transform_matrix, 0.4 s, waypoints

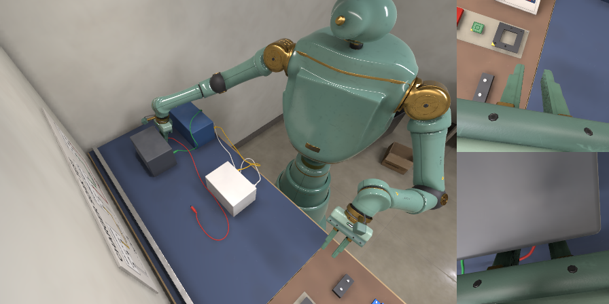R 362 -687 852, 19 -7 -98, -30 -95 1, 31. L 485 206 1015, 64 -11 -76, -17 -99 0, 24. Base. Camera 841 116 1778, -50 -39 -77, -58 81 -3
right matrix: 0.935 -0.302 0.187 0.362 -0.295 -0.953 -0.067 -0.687 0.198 0.008 -0.980 0.852; gripper: 0.031
left matrix: 0.754 -0.168 0.635 0.485 -0.125 -0.986 -0.112 0.206 0.645 0.005 -0.764 1.015; gripper: 0.024
base: 0.000 0.000 0.000

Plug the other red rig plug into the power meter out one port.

right matrix: 0.935 -0.302 0.184 0.360 -0.295 -0.953 -0.066 -0.686 0.196 0.007 -0.981 0.865
